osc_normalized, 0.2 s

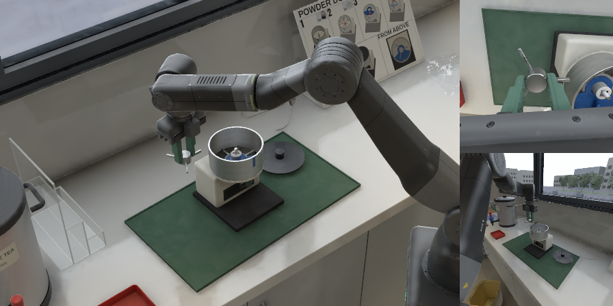R 712 -104 208, 0 0 -100, -50 -86 0, 29. Camera 276 1210 1367, 18 -74 -64, -98 -21 -4

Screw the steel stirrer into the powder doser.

[-0.143, -0.095, 0.118, 0.000, 0.000, 0.000, 0.99]
